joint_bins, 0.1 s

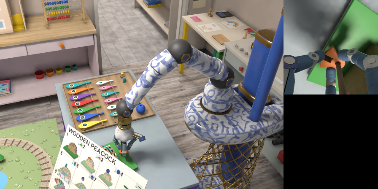R joints -11 46 -9 97 10 36 -15, 554 36 53, 2 0 -100, 98 20 2, 26, tips 0 -20 146, 19 11 146, -18 11 146. Torso joints 549. Base. Camera 836 960 1140, -29 -73 -62, -94 35 2

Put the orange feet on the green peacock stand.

128 129 128 128 128 127 128 20 128 128 128 128 128 128 128 128 128 128 128 128 128
